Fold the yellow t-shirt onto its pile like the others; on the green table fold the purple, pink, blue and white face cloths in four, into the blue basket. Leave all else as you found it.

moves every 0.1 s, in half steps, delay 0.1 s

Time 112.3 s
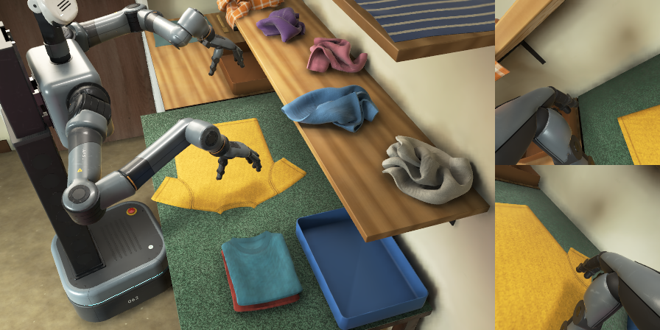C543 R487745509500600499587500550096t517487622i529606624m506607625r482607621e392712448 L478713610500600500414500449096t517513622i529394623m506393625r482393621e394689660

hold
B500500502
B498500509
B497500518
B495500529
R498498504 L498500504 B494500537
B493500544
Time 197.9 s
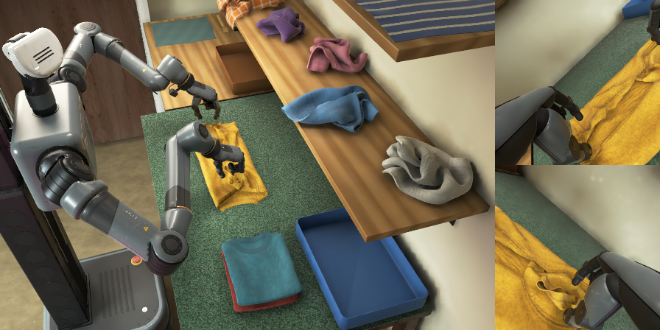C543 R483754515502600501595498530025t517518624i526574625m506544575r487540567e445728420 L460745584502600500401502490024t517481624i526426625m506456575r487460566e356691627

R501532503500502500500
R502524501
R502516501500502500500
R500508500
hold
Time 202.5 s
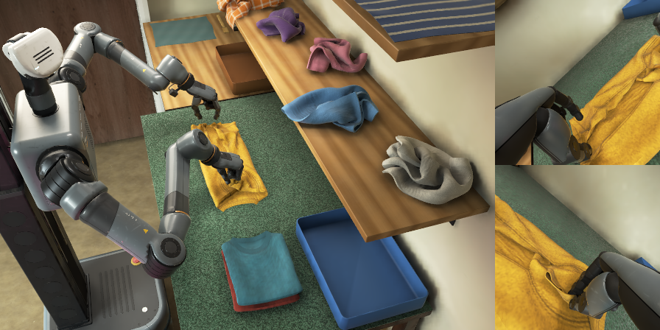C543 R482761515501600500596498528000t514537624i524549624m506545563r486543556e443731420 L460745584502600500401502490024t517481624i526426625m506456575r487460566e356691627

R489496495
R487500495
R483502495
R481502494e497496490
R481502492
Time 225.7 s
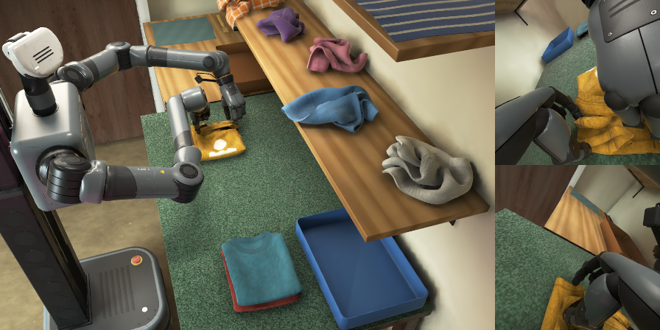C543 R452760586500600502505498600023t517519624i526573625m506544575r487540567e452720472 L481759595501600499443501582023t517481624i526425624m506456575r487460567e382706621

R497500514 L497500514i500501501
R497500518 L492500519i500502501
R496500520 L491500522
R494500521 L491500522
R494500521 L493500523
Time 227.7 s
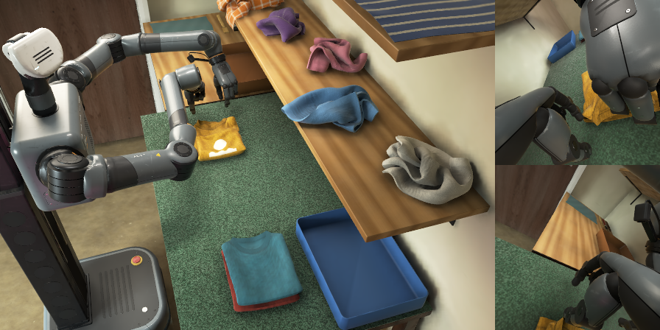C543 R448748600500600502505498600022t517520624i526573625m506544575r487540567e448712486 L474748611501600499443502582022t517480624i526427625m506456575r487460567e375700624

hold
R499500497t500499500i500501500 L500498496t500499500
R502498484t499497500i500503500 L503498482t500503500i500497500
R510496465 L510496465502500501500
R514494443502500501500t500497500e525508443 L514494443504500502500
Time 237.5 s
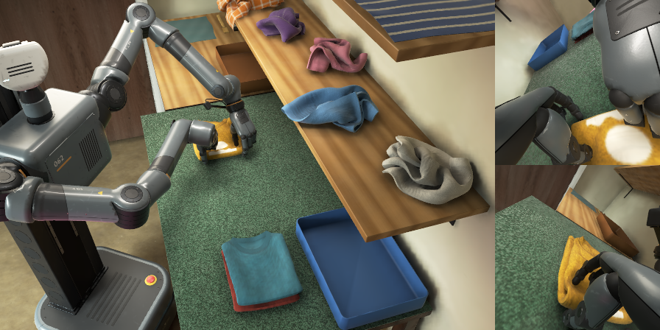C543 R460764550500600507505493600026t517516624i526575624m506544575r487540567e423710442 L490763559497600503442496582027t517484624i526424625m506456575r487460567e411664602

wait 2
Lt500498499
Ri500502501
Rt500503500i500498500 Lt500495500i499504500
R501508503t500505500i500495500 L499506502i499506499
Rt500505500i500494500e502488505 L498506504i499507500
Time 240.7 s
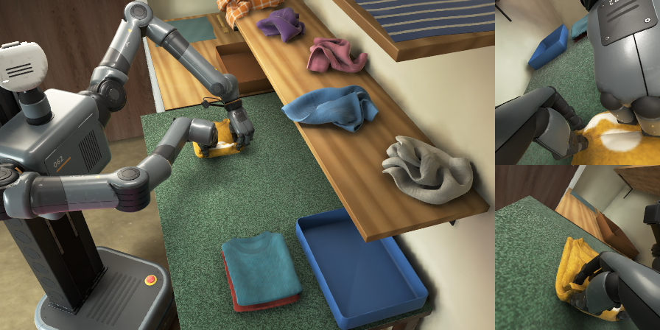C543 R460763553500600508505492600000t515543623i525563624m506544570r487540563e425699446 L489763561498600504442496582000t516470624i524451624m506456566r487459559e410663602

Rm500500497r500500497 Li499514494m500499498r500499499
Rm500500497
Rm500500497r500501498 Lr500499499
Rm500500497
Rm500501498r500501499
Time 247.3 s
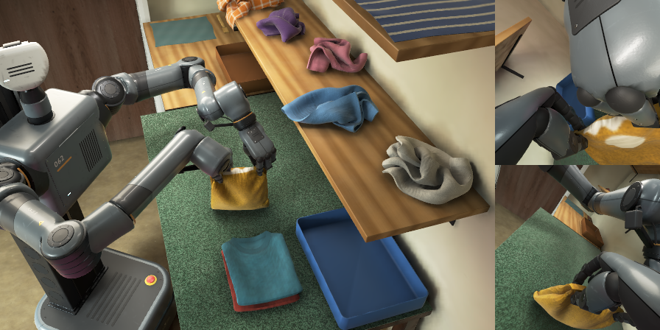C543 R477721475508599509505490599000t515544623i525563624m506545564r486543556e409683390 L506721484516598508442502582000t515470624i524452624m506455563r486457556e451700580

R505496476e492494493 L504496474
R506496481 L504498480
R503498486 L503496486
R501500492
L501500498
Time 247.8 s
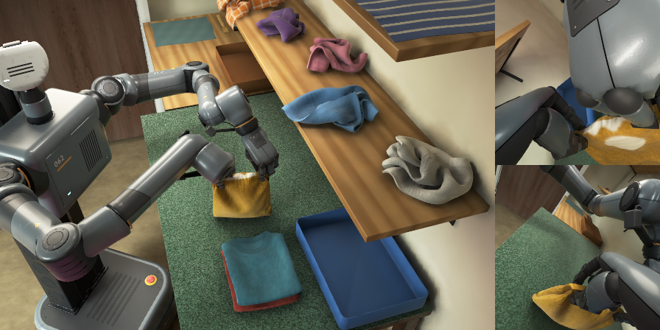C543 R479720469508599509505490599000t515544623i525563624m506545564r486543556e407683388 L507720478516598508442503582000t515470624i524452624m506455563r486457556e454701574

hold
hold
hold
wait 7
R502498496 L500498496
R504496491 L502496490
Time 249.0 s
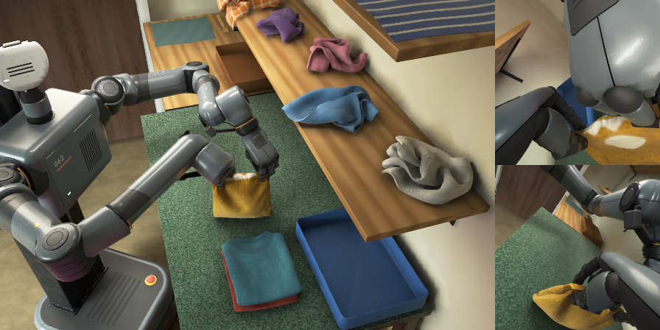C543 R479720469508599509505491599000t515544623i525563624m506545564r486543556e407683388 L507720478516598508442503582000t515470624i524452624m506455563r486457556e454701574

R504496484 L504496484
R506494479 L506494479
R508494475 L508494475
R509494471 L508494471
R510494465 L510494465
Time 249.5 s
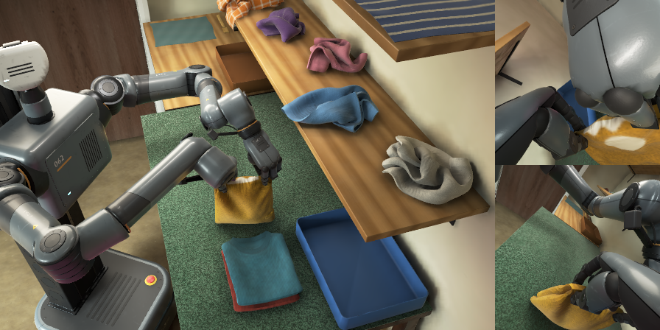C543 R480719464508599509505491599000t515544623i525563624m506545564r486543556e406683387 L509719472516598508442503582000t515470624i524452624m506455563r486457556e457701569

R512496460 L511496461
R513498458 L513496458
R515498458 L513498458
R514500460e493500495 L512502460500500500500
R512506460e495498496 L512506460499500502500
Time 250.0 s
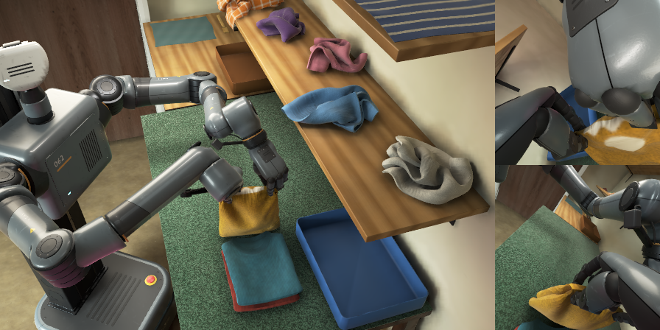C543 R484718453508599509505490599000t515544623i525563624m506545564r486543556e405684385 L513718461516598508442502582000t515470624i524452624m506455563r486457556e461700558

R511514461499500502500 L511514461
R512522466 L510522465498500504500
R510528470499500502500 L508530469
R509532471 L509530471498500504500
R509532473499500502500 L509532473
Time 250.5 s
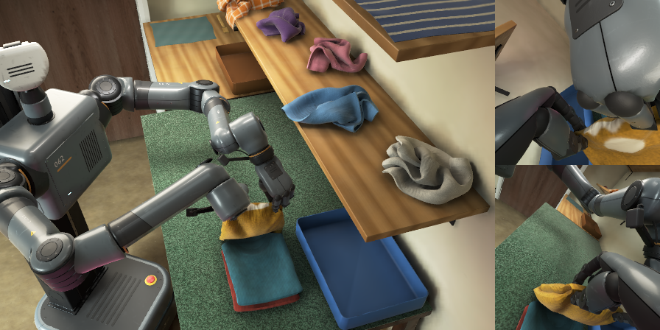C543 R487724443507599509505491599000t515544623i525563624m506545564r486543556e404686385 L516724452512599508442501581000t515470624i524452624m506455563r486457556e463702548

R508532475 L507534473498500504500
R508532475499500502500 L509534473
R509532473 L509532473499500502500
R509532471499502502500 L508530471498502504500
R510530470499504502500e502506501 L508530469
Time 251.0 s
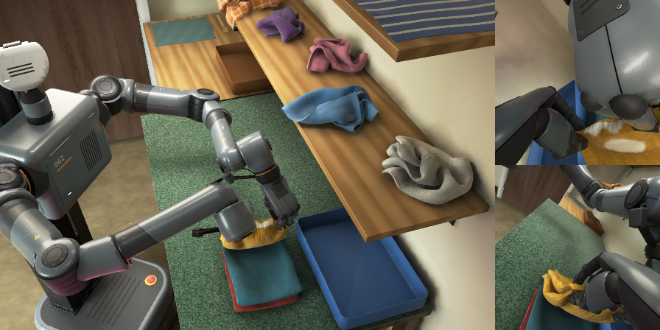C543 R489733435505600509505491599000t515544623i525563624m506545564r486543556e404691385 L518733444509599507442499581000t515470624i524452624m506455563r486457556e463705541

R510530470499504502500e502506501 L509530471497500501500
R509532471498504504500e504508502 L509530473498500504500
R509532473498504504500 L508532471498500504500
R509530471499504502500 L508532471498500504500
R508532471499504502500 L509532471
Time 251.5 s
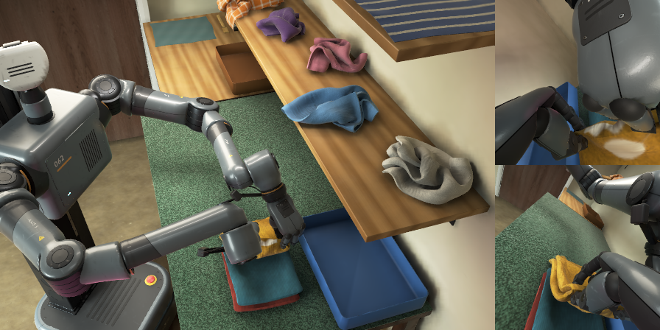C543 R492742427502600508509492599000t515544623i525563624m506545564r486543556e405693386 L521742436506600506442499582000t515470624i524452624m506455563r486457556e462707532

R510530470497506501500 L510530470499500502500
R510528470497506501500 L508528469497500503500
R509528471499504502500 L508526471
R509524473 L509524473498500504500
R508520475 L508520475498500506500
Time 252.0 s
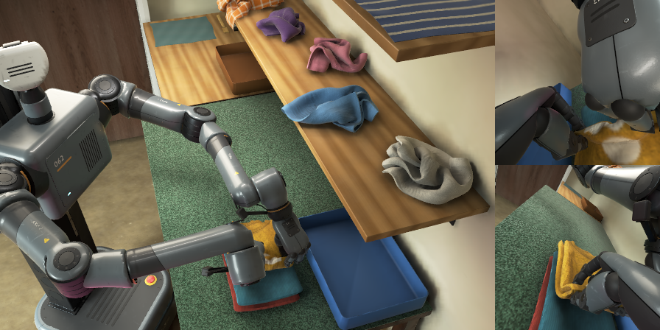C543 R494751419501600507514493599000t515544623i525563624m506545564r486543556e407697387 L523750428502600504443498582000t515470624i524452624m506455563r486457556e460709522

R506516479 L506516479498500506500
R505514483 L506514481498500504500
R504510484 L504512484
R503510486 L503510488499500502500
R504510491 L503512493
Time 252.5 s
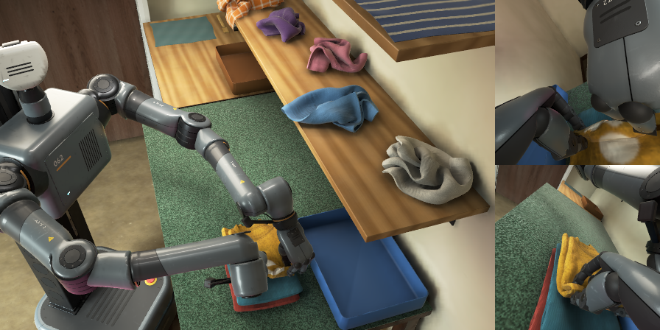C543 R495754415501600507514493599000t515545623i525563624m506545564r486543556e409699390 L524753423498600503443496582000t514470624i524452624m506455563r486457556e457708512

R503510493 L500510494
hold
hold
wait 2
R500502494 L502504496
R500494494 L500496496
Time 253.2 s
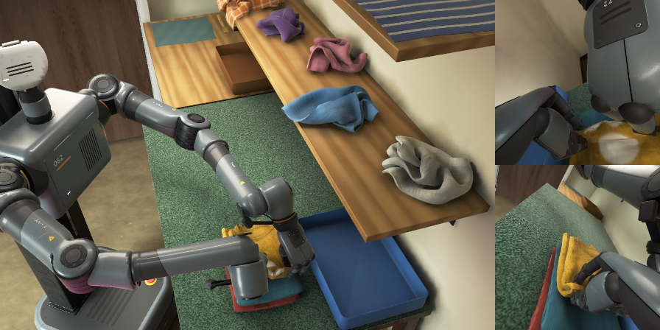C543 R496754414501600507513493599000t515545623i525564624m506545564r486543556e409699390 L524753422498600503443496582000t514470624i524452624m506455563r486457556e457707511

R500490494 L500490496
R501486498 L498486499
R500490496 L498488495
R499496491 L498494488
R500500485 L499500482
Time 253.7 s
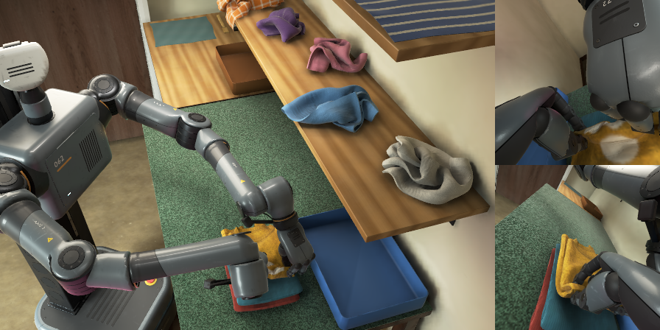C543 R495751413501600507514493599000t515545623i525563624m506545564r486543556e408698389 L524751421498600503443496582000t515470624i524452624m506455563r486457556e457706510

R499500482 L499502480
R498500484 L499500482
R499500487 L498500484
R499506491 L497506490
R502510496 L500512496
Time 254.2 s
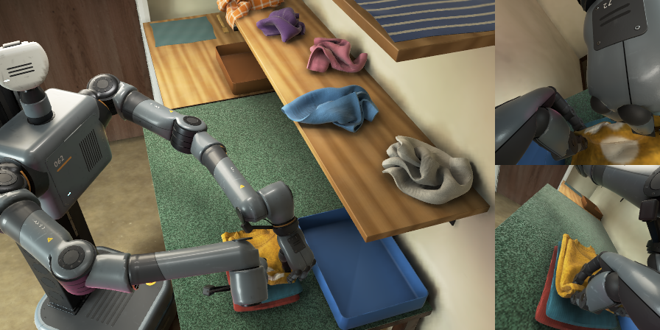C543 R495751408501600507514493599000t515545623i525563624m506545564r486543556e408698390 L524751416498600503443496582000t515470624i524452624m506455563r486457556e454704504

R501508498
R500504500e502494501
L500500500
hold
hold
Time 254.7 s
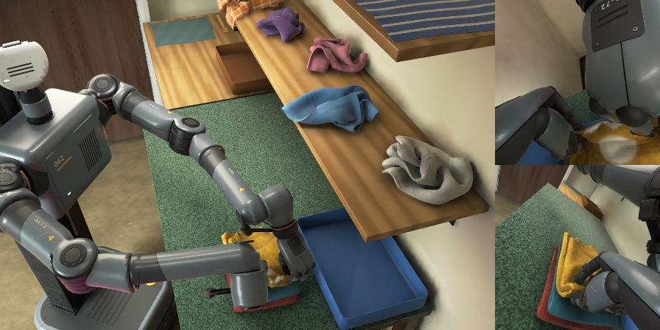C543 R495753408501600507514493599000t515545623i525563624m506545564r486543556e409698390 L524752416498600503443496582000t515470624i524452624m506455563r486457556e453704502

R501500498 L501502498498500499500
R500500494t502502498i500495498m500500502r500499502 L502500496t503490497i500504498m500501502r500501502
R500500494t501486501i500504500m500499507r500499505 L503500497496498498500t502503499i501486501m500500506r500501505
R500500494t501475501i501511501m500500508r500498509 L502500494t502511500i502476502m500501510r500504507
R500500494t501475500i501512501m500500506r500499508 L502500494497500497500t502513500i502474501m500500509r500502507
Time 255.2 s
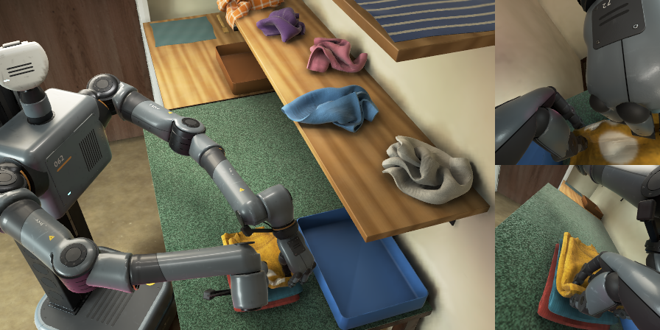C543 R495753407501600507514493599000t516538623i525565624m506544568r487542560e409698390 L524752415499600501442498581003t515471623i524447625m506456567r487459559e453705503

R500500494i501511501m500500505 L502500494497500497500t502513500i502481499r500500506
R500498496t501493500r500500502 L503500497497498497500t502509500i501493499m500500502
R500498496t500499500i500505500 L502500496496500498500t501507500
R500498496i500502500m500500501 L502500496496500498500t500504500
R500500494 L502498496497500497500
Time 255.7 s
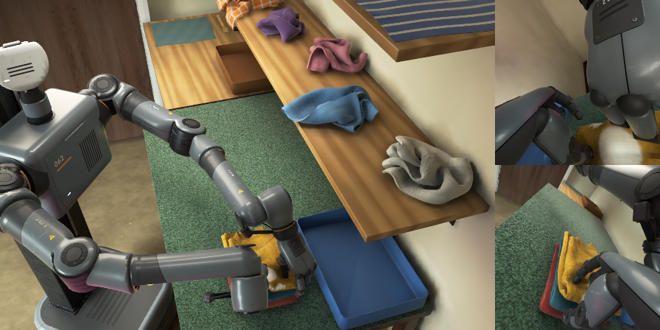C543 R495753405501600507514493599027t517517624i526578625m506544574r487541566e409697391 L525752414501600498442502581029t518486623i526425625m506456575r487459567e453705503

R500500494i500498500 L502498496497498497500t500501500
R500498494i500497500 L502500494494498498500t500499500
R502498490i500496500 L503500493493500495500t500498500
R502498486 L502496490491500494500t500497500
R502496484 L501496487491500494500t500496500
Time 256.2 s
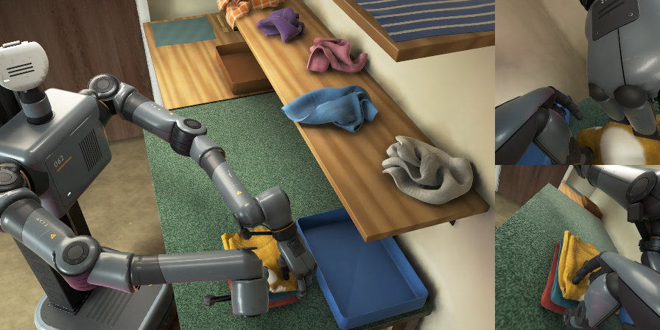C543 R496752403501600507514493599025t517518623i526576625m506544575r487541566e410697392 L526751412505600494441508581030t517487623i526425625m506456575r487459567e454707505

R502494484 L503496488491500494500t500496501
R499482491 L496484498493500495500t500496501e512502524
R496472500 L490470509
R494464504 L487464516t500498500
R495464502 L485462516t500500499
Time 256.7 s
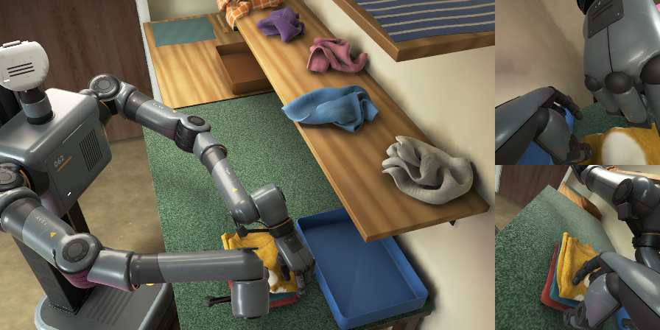C543 R495748401501600506514493599025t517518623i526575625m506544575r487541566e411695392 L525747411508599489442514580025t517482624i526425625m506456575r487459567e456708510

R495466502 L486464514
R494466504500502500500 L484466517
R485468511499510502500 L473468534501496503500
R472472521497520501500 L462472551503492503500
R466474525497524501500e441480444 L457474558504492502500
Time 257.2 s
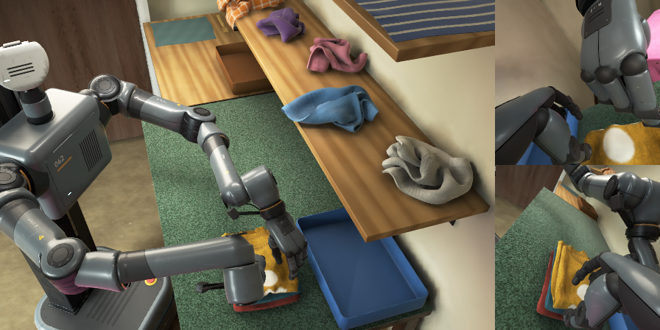C543 R493738402501600506519494598025t517518623i526575625m506544575r487541566e406692387 L519737418508599489440513579025t517482623i526425625m506456575r487459567e460708520

R466474525497524501500 L455474557502492501500
R468474526497522501500 L455476557501492503500e506502565
R468476526497522501500 L455478557503490503500e504496560
R469474524497524501500 L457476558503490503500
R469472524497524501500 L455476557503492503500
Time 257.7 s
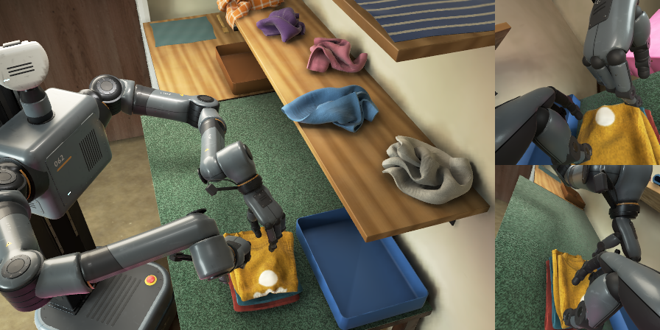C543 R484731409501600502541498591025t517518623i526575625m506544575r487541566e391686374 L507731434508599491433512573025t517482623i526425625m506456575r487459567e462710538

R469472524497522503500 L455476557503492503500
R471476523497520501500 L456476560503490503500
R483486515500514500500 L465478566503490503500
L472484569503490503500
L478488571501488503500
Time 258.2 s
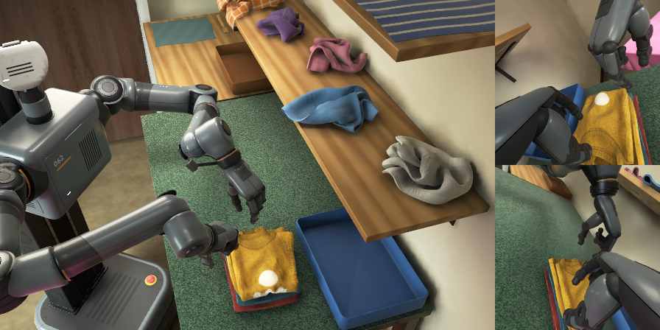C543 R477725415500600500556500583025t517518623i526575625m506544575r487541566e381681370 L495724451507600494427510567025t517482623i526425625m506456575r487459567e460710553

L480486572502488501500
L477486573502490501500
L475484572501490503500e476484564
L476484570501488503500
L478486571500488500500
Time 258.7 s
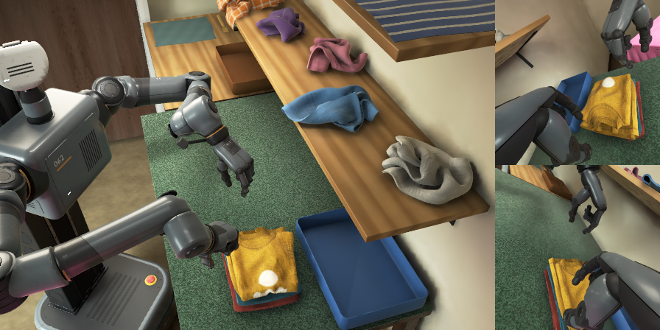C543 R478725415500600500556499583025t517518623i526575625m506544575r487541566e381681370 L489720471507600495420509559025t517482623i526425625m506456575r487459567e455708571

L478486571500488500500
L477486573501488503500
L477486573501488503500
L477486566502490501500e455486553
L487490542502494501500e474500526
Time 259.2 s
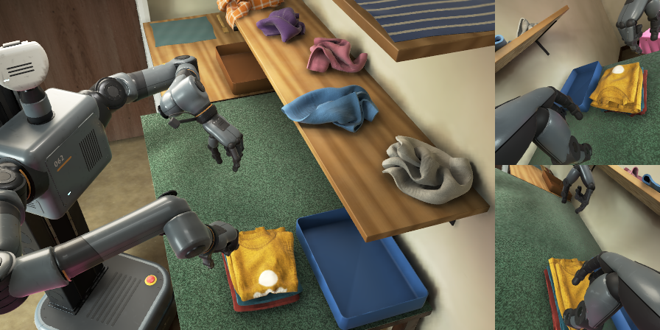C543 R478725415500600501556499583025t517518623i526575625m506544575r487541566e381681370 L482716490508600495414509550025t517482623i526425625m506456575r487459567e444703588

Re501494503 Le491502505
hold
hold
hold
hold
R497498501 L500500500
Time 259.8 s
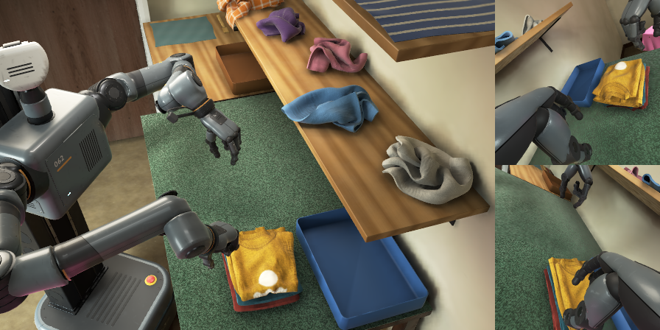C543 R478725414500600500556500583025t517518623i526575625m506544575r487541566e381680370 L481715494508600496413509548025t517482623i526425625m506456575r487459567e440703592

hold
hold
hold
R499498502 L500498500
R500490500e502490501 L500490500e500490500
R500480500e502478501 L500480500e499478502
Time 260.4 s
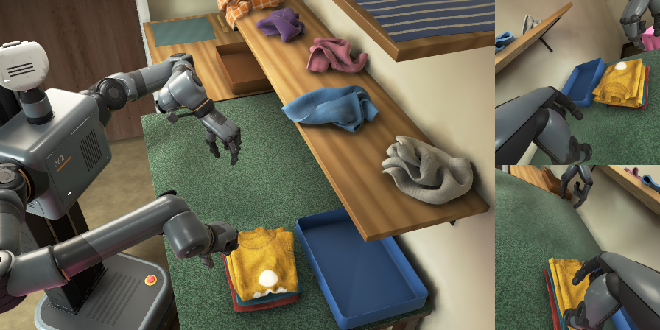C543 R477725415500600500556500583025t517518623i526575625m506544575r487541566e381680370 L481715494508600496413509548025t517482623i526425625m506456575r487459567e440703592

R500470500e502468501 L498470499e499468502
R499460502e502464501 L497462501e500464500
R500452500e502462501 L499452502e503462499
R500458500e502464501 L500456500e503464499
R500462500e500464500 L500464500e501464498
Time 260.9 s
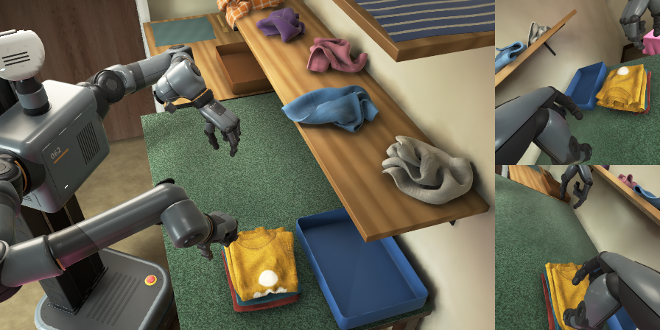C543 R477716415500600500556500583025t517518623i526575625m506544575r487541566e381672370 L481706494508600496413509548025t517482623i526425625m506456575r487459567e440694591

R498464499e500464500 L500464500e500464500
R498464499e500466500 L500464500e500464500
R500466500e502466501 L500466500e500466500
R500468500e502466501 L500470500e497468501
R500464500e502464501 L500466500e500464500
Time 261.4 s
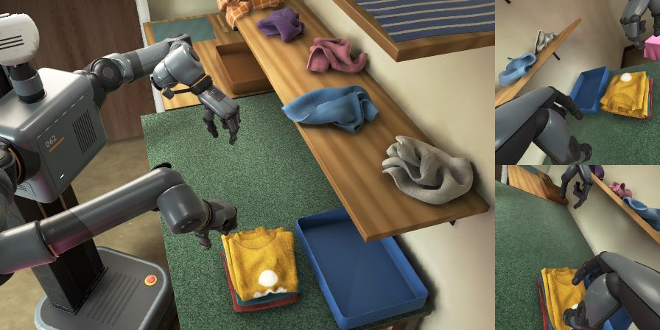C543 R477705415500600500556500583025t517518623i526575625m506544575r487541566e381662370 L481696494508600496413509548025t517482623i526425625m506456575r487459567e441684591

R500466500e502466501 L500466500e500466500
R500466500e502468501 L500464500e500468500
R500468500e502468501 L500466500e500468500
R500470500e500468500 L500470500e499470502
R500468500e500468500 L500470500e500468500
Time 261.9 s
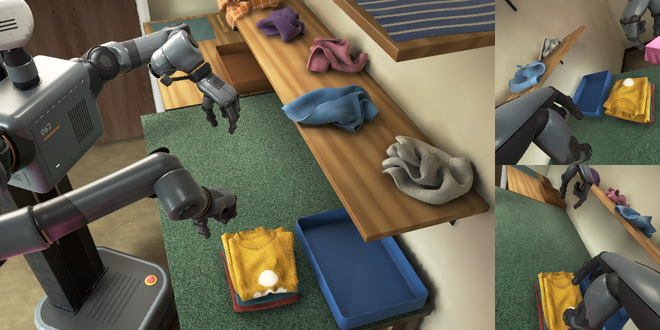C543 R478696415500600500556500583025t517518623i526575625m506544575r487541566e381653370 L481686494508600496413509548025t517482623i526425625m506456575r487459567e441675591

R500470500e500470500 L498468499e500468500
R500472500e500470500 L500470500e497470501
R499466502e500466500 L500466500e497466501
R499460502e500460500 L500462500e499462502
R498462499e500462500 L499462502e500462500
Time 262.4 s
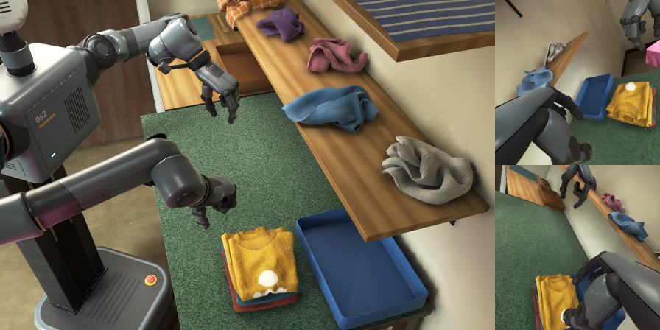C543 R478687415500600500556499583025t517518623i526575625m506544575r487541566e381644370 L481677494508600496413509548025t517482623i526425625m506456575r487459567e441666591

R498464499e500464500 L499464502e500464500
R500464500e502466501 L500466500e500466500
R500466500e502466501 L500468500e500468500
R500470500e502468501 L500468500e500468500
R500470500e502470501 L500468500e500470500
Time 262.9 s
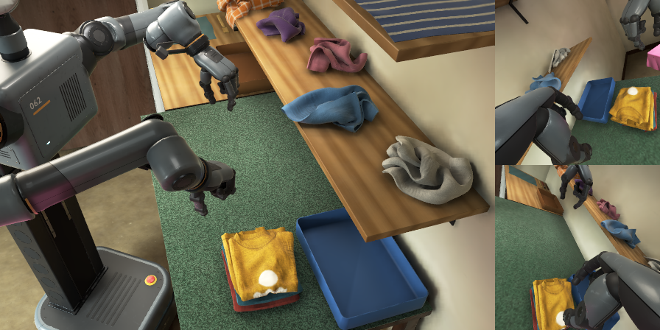C543 R477677415500600500556500583025t517518623i526575625m506544575r487541566e381634370 L481668494508600496413509548025t517482623i526425625m506456575r487459567e441656591

R500470500e502470501 L500470500e500470500
R500474500e501472498 L498474499e497472501
R500482500e501474498 L498482499e497474503
hold
hold
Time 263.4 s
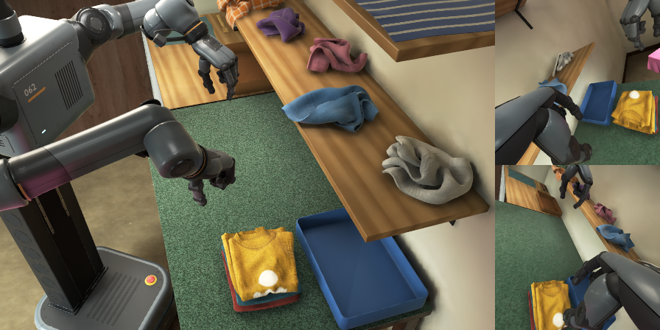C543 R478670415500600500556499583025t517518623i526575625m506544575r487541566e381626370 L481660494507600496413509548025t517482623i526425625m506456575r487459567e440648592

hold
hold
hold
hold
B500500506
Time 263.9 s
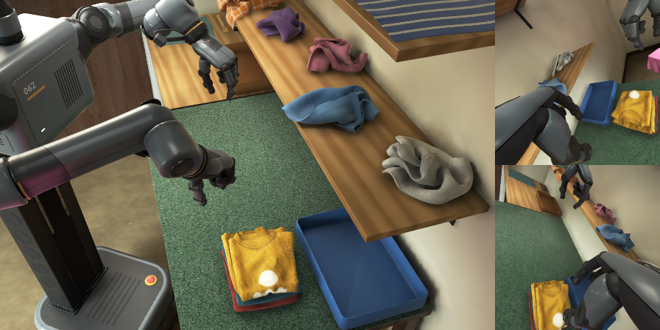C543 R478670415500600500556500583025t517518623i526575625m506544575r487541566e381625370 L481660494507600496413508548025t517482623i526425625m506456575r487459567e440648592

B500500518
L501500503e505536487 B500500533
R502500505 Le506540485 B500500546
B500500556
L500500504 B500500564
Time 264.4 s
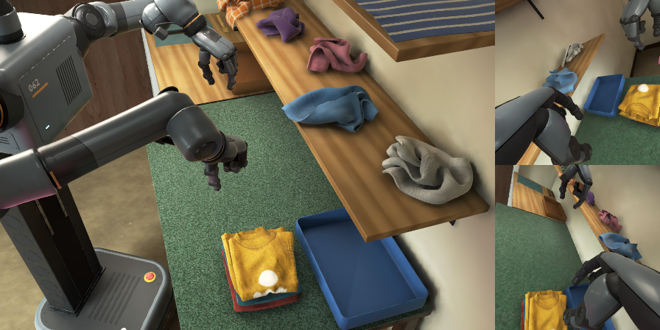C543 R486670429500600501547499588025t517518623i526575625m506544575r487541566e392625373 L480660507508600497408509539025t517482623i526425625m506456575r487459567e432652597

R499498502 Le503508497 B500500570
R497498501 L497498501 B500500573
B500500575
B500500574
B500500571
